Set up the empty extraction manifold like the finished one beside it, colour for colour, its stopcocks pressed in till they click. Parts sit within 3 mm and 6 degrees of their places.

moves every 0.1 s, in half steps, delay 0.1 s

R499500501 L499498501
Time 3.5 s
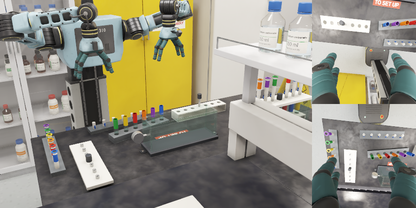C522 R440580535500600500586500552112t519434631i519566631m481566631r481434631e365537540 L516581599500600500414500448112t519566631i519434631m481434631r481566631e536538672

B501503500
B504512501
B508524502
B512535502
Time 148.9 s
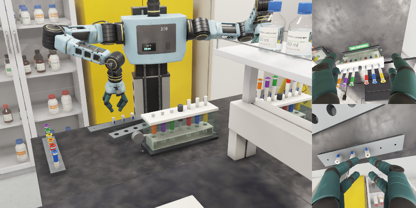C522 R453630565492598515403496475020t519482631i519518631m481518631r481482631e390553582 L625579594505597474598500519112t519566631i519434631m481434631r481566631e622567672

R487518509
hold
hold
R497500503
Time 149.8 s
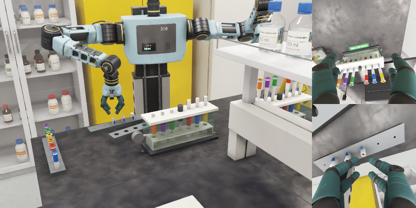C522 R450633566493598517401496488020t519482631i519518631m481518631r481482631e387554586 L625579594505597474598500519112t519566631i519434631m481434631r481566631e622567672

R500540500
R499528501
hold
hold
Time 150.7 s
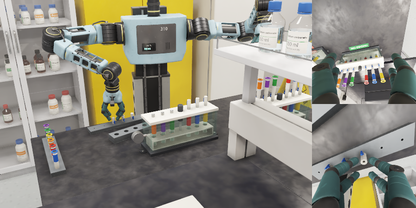C522 R450641566493598517401495488020t519482631i519518631m481518631r481482631e389556584 L625579594505597474598500519112t519566631i519434631m481434631r481566631e622567672

Ri500495500m500496500r500505500
Rt500504500i500496500m500496500r500504500
Rt500508497i500488495m500488495r500512495
Rt500519490i500472484m500473485r500527484
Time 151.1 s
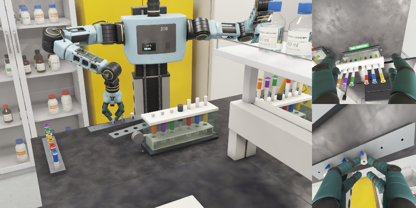C522 R450641566494598517401495488010t519487631i519513631m481513631r481488631e389556584 L625579594505597474598500519112t519566631i519434631m481434631r481566631e622567672

Rt500526483i500461471m500464473r500537472
Rt500523487i500465476m500473481r500528480
R499490501i500463474m500472480r500528480
R499472501t500524486i500460471m500470478r500531477
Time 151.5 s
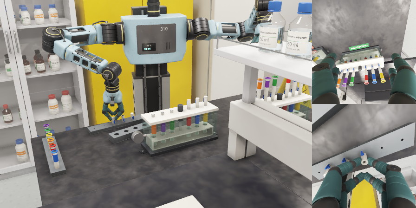C522 R450641566494598517401495488006t519490629i519512631m481505627r481496627e389556584 L625579594505597474598500519112t519566631i519434631m481434631r481566631e622567672

R501452499500494500500t500525485i500460469m500469476r500531475
R506436495500482500500
R515430484500464500500
R528434475500444500500
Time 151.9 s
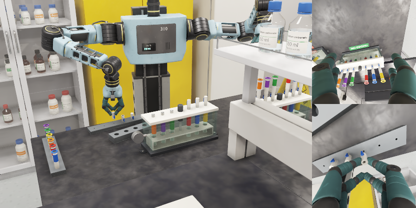C522 R451633566493598516402496483005t519490629i519512631m481505627r481496627e388555585 L625579594505597474598500519112t519566631i519434631m481434631r481566631e622567672

R539446465500432500500e548466454
R546456458500424500500
R548466454500422500500
R548470454500422500500t500524486m500469477r500531476
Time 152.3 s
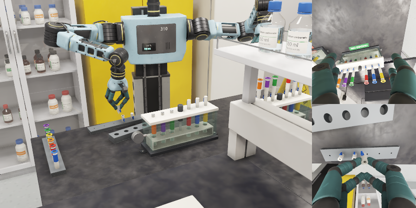C522 R457624560487598512415495448005t519490629i519512631m481505627r481496627e394550579 L625579593505597474598500519112t519566631i519434631m481434631r481566631e622567672

R548474454500422500500
R548474454500422500500
R548476454499420499500e553482469
R548476454499420499500e551482473
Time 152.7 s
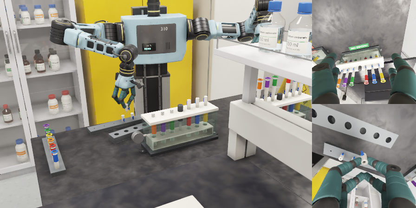C522 R465620552483598506446496416005t519490629i519512630m481505627r481496627e403547572 L625579594505597474598500519112t519566631i519434631m481434631r481566631e622567672

R548476454499420499500e547482477
R548476454499422499500t500523487i500461471m500470478r500530477
R548476454499422499500
R549476456499420499500
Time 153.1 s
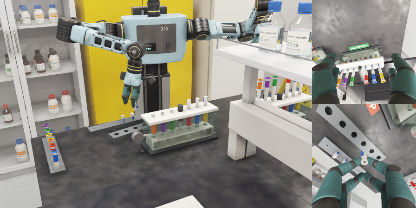C522 R474616544482598498488496401005t519490629i519512631m481505627r481496627e411544568 L625579594505597474598500519112t519566631i519434631m481434631r481566631e622567672

R550476454500420500500
R553476455499420499500
R553476455499420499500e546492485
R556476455499420499500
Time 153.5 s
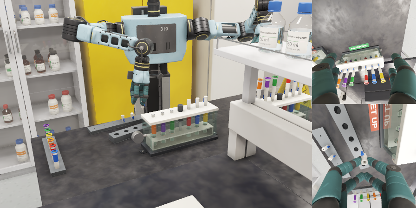C522 R482612536485598491533496406005t519490629i519512631m481505627r481496627e418544565 L625579594505597474598500519112t519566631i519434631m481434631r481566631e622567672

R556476455499422499500
R559476455499422499500
R560474454499420499500
R562474455499420499500
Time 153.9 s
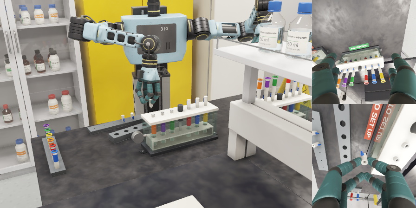C522 R492608528491599485570496429005t519490629i519512631m481505627r481496627e425543563 L625579594505597474598500519112t519566631i519434631m481434631r481566631e622567672

R565474455499420499500
R567474455497420500500e561500490
R569474454497422500500
R567474455497426500500
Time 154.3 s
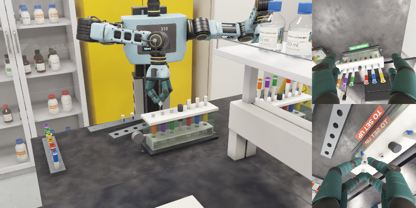C522 R504604520498599483594496467005t519490629i519512631m481505627r481496627e433544561 L625579594505597474598500519112t519566631i519434631m481434631r481566631e622567672

R560482462499438499500
R547494471499454499500
R529502482499470499500
R515504489
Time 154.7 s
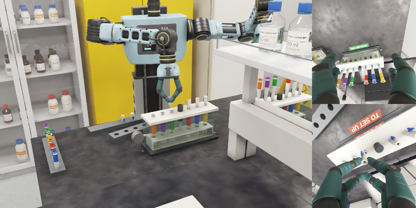C522 R514602514504599484600496499005t519490629i519512631m481505627r481496627e443545561 L625579594505597474598500519112t519566631i519434631m481434631r481566631e622567672

hold
Rt500522488i500461470
hold
hold
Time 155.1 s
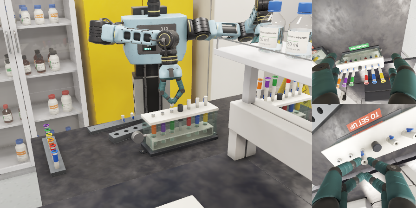C522 R515602513505598483600495504006t519490629i519512630m481505627r481496627e445546560 L625579594505597474598500519112t519566631i519434631m481434631r481566631e622567672

R494504503499500499500
R493510504499500496500
R493520504m500471479r500529478
R494526503
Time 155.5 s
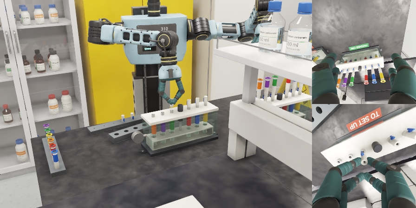C522 R515603513506598483600494504006t519490629i519511630m481505627r481496627e444546560 L625579594505597474598500519112t519566631i519434631m481434631r481566631e622567672

R496532501
R499532501
R499528501
R497528503
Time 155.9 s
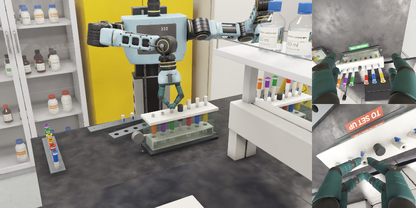C522 R514608513507598483600493504005t518490629i519511630m481505627r481496627e443549560 L625579594505597474598500519112t519566631i519434631m481434631r481566631e622567672

Rt500523487m500470477r500530477
R497524500t500526484i500461471m500469476r500531475
R497512500
R497500500e506490500
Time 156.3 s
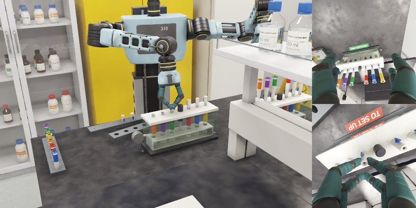C522 R514608513508598483600493504005t518490629i519511630m481505627r481496627e444549560 L625579594505597474598500519112t519566631i519434631m481434631r481566631e622567672

R497496500e501490501
R499498501499500501500
R497498503
hold
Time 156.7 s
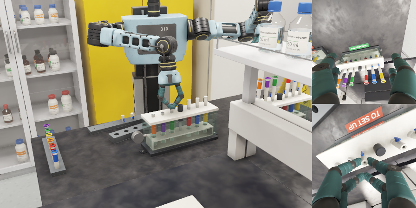C522 R514608513507598483600493504005t518490629i519512630m481505627r481496627e444548560 L625580593505597475598500519112t519566631i519434631m481434631r481566631e622567672

Ri500460469m500468475
hold
Rt500514494i500477488m500482490r500518490
Rt500501500i500501500m500501500r500501500
Rt500498500i500502500m500502500r500498500
Rt500497500i500503500m500503500r500497500
hold
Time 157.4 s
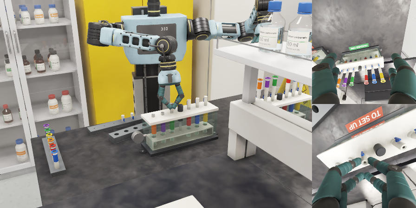C522 R514608513507598483600494504010t518488629i519514631m481508628r481494628e444548560 L625579594505597474598500519112t519566631i519434631m481434631r481566631e622567672

hold
Rm500501500
Rt500499500i500501500m500504501r500495501
Rt500497501i500502500m500507502r500493502
Rm500507502r500492502
Rt500497501i500502500m500506502r500494502
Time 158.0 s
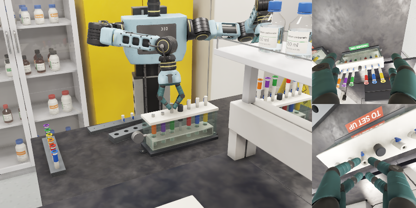C522 R514608513507598483600494504014t518486629i519516630m481511629r481489629e444548560 L625579594505597474598500519112t519566631i519434631m481434631r481566631e622567672

Rr500496501
Rm500503501r500497501
Rt501499501
R497496503
R497480503
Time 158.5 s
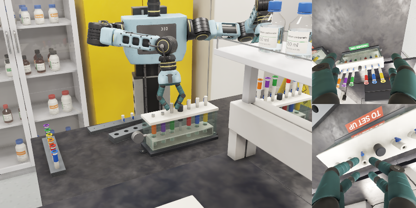C522 R514608513507598483600494504019t518482631i519518631m481518631r481483631e444548560 L625579594505597474598500519112t519566631i519434631m481434631r481566631e622567672

R497464503500502500500
R490450509500506500500
R479448519500516500500
R457470536500534500500
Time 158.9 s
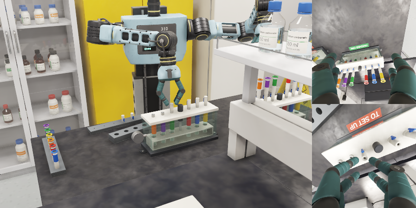C522 R514602514506598483600494502020t519482631i519518631m481518631r481482631e443546560 L625579594505597474598500519112t519566631i519434631m481434631r481566631e622567672

R438500553497554500500e437480508
R426526564499568501500e433486509
R423536567499574501500e437490511
R424540568499576501500e447494510
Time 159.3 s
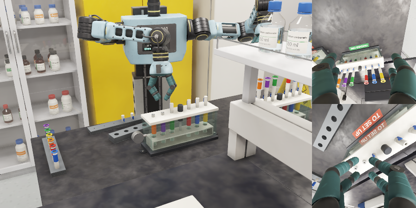C522 R504602522501598480596494473020t519482631i519518631m481518631r481482631e434543561 L625579594505597474598500519112t519566631i519434631m481434631r481566631e622567672

R427540568500578503500e453498510
R430538566500578503500e457502509
R431538567500578503500e463502509
R433536566500578503500
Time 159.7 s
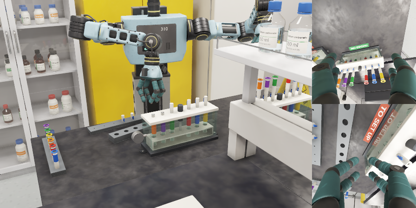C522 R493608532492598481576494435020t519482631i519518631m481518631r481482631e425542563 L625579594505597474598500519112t519566631i519434631m481434631r481566631e622567672

R434536565500580503500
R437536565500580503500
R437536565501578504500
R439536566501578504500e468510510
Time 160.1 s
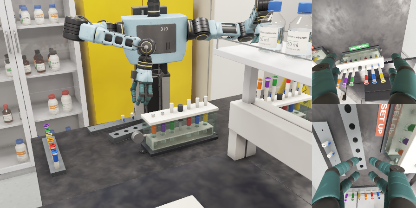C522 R482614543483597486541494409020t519482631i519518631m481518631r481482631e419543565 L625579594505597474598500519112t519566631i519434631m481434631r481566631e622567672

R440536568501578504500e467510511
R440536568501578504500e461512514
R440538568503578503500e458516516
R440538571503578503500
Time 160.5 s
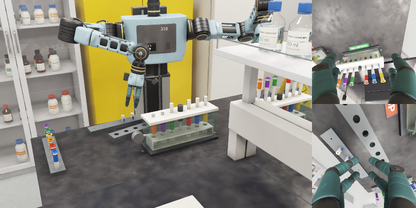C522 R472620553477597495498495400020t519482631i519518631m481518631r481482631e413545567 L625579594505597474598500519112t519566631i519434631m481434631r481566631e622567672

R440540571503578503500
R440542571503574503500
R443542565503568503500
R455540551501552501500
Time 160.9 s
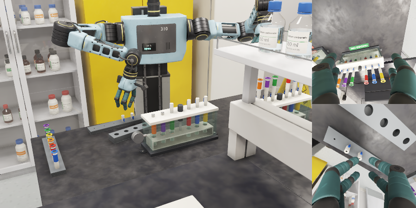C522 R463627565476597507456496410020t519482631i519518631m481518631r481482631e405548570 L625579594505597474598500519112t519566631i519434631m481434631r481566631e622567672

R470536535501536501500
R483524520501520501500
hold
R497504506500504500500
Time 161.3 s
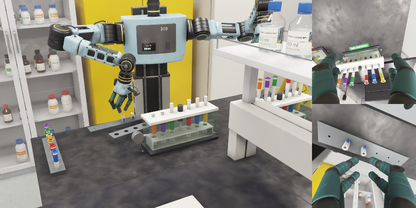C522 R458633570477597512439496421020t519482631i519518631m481518631r481482631e400552574 L625579594505597474598500519112t519566631i519434631m481434631r481566631e622567672

hold
hold
hold
R499514499
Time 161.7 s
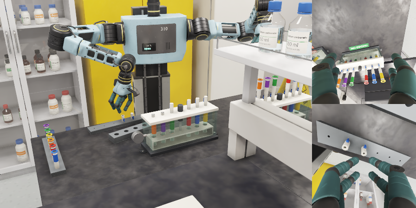C522 R458633571477597513438496421020t519482631i519518631m481518631r481482631e399553574 L625579594505597474598500519112t519566631i519434631m481434631r481566631e622567672

R499530499500502500500
R499540499e510512491
R499540501e510510491
R499528501
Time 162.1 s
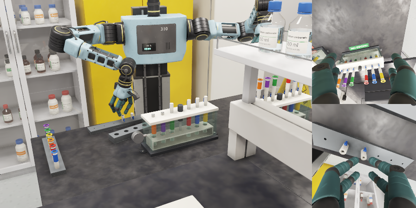C522 R458637570477596513438496422020t519482631i519518631m481518631r481482631e400554573 L625579594505597474598500519112t519566631i519434631m481434631r481566631e622567672

hold
R499506501
hold
hold
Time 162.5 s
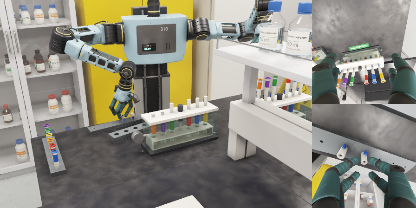C522 R458640570477596513438496422020t519482631i519518631m481518631r481482631e402555572 L625579594505597474598500519112t519566631i519434631m481434631r481566631e622567672

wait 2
Rt500506499i500496500m500496500r500505500
Rt500506499
Rt500505500m500496500
Rt500503500i500496500m500496500r500504500
Rt500499500i500500501m500499500r500501500
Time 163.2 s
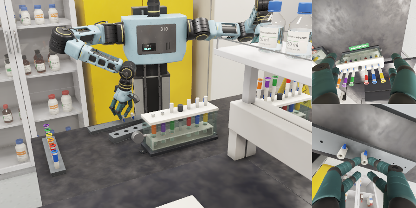C522 R458640570477596513438496422011t519487631i519515631m481515631r481486631e402555572 L625579594505597474598500519112t519566631i519434631m481434631r481566631e622567672

Rt500510495i500484493m500484493r500517492
Rt500521489i500469482m500470482r500531481
Rt500526483i500462472m500464473r500536472
R499496501t500525485m500469477r500530477
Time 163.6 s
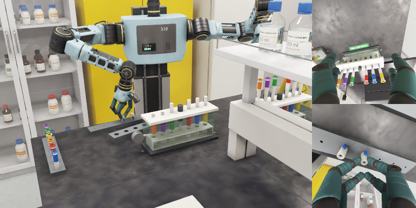C522 R458640570477596513438496422007t519489630i519512630m481506628r481495628e402555572 L625579594505597474598500519112t519566631i519434631m481434631r481566631e622567672

R499482501i500462473m500469477r500530477
R499464501500498500500t499525486i500461471m500468476r500531476
R502444496500488500500t499525485i500460470m500468475r500531475
R505434488500474500500
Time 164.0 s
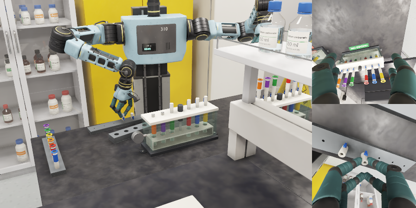C522 R458638570477597513438496422005t519491629i519512630m481506628r481496627e401554573 L625579594505597474598500519112t519566631i519434631m481434631r481566631e622567672

R516434472500452500500
R523440460500436500500e528466486
R530450449500426500500e539468481
R534460445500424500500
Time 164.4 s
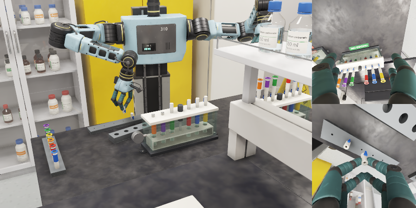C522 R460627566475597507456496410005t518490629i519512630m481505628r481496627e402549572 L625579594505597474598500519112t519566631i519434631m481434631r481566631e622567672

R537468442500422500500
R537472442500422500500
R537474442497420500500
R538474444497420500500
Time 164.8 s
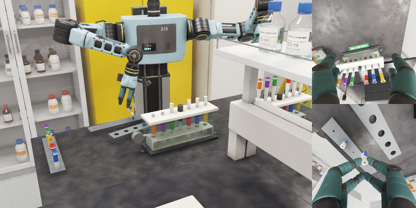C522 R466622557474597497499496400005t518490629i519512630m481505628r481496627e408546569 L625579594505597474598500519112t519566631i519434631m481434631r481566631e622567672

R538474447499420499500e525484491
R538476447500420500500
R538476447500420500500
R539476448499420499500
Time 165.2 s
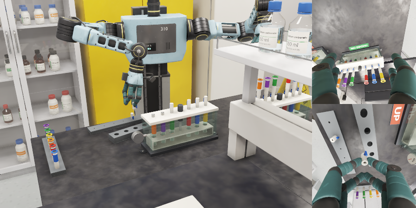C522 R473617547478597486542496410005t518490629i519512630m481505628r481496627e412543568 L625579594505597474598500519112t519566631i519434631m481434631r481566631e622567672

R541476450499420499500
R541476450499420499500
R542476451499420499500t501525486i499460469e513492496
R542476451497422500500
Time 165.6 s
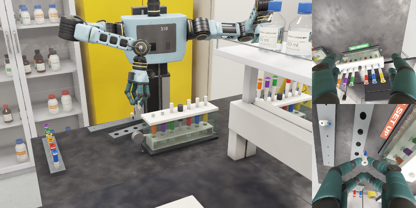C522 R480614538487597478578496437005t518490629i519512630m481505628r481496627e414543567 L625579594505597474598500519112t519566631i519434631m481434631r481566631e622567672

R544476453497422500500
R544476453497420500500
R545476454500420500500
R545474454500420500500t500524486i499461470m500469476r500531476
